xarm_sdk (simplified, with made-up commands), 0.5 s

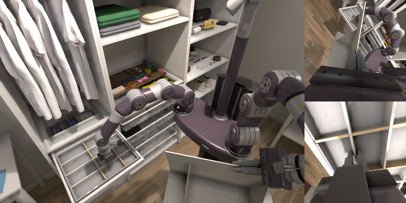R 564 -275 24, 0 0 -100, 2 -100 0, 17. L 329 286 461, 23 -72 -65, -70 -59 41, 7. Base. Camera 699 365 959, -46 -63 -63, -79 62 -4
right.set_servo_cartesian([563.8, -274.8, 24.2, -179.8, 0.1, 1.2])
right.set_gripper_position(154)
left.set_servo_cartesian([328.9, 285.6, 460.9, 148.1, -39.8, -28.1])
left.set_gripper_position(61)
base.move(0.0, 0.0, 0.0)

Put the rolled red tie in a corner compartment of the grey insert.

right.set_servo_cartesian([531.7, -291.9, 90.4, -179.9, 0.0, -6.7])
left.set_servo_cartesian([328.6, 285.9, 461.5, 147.9, -39.8, -28.0])
left.set_gripper_position(0)
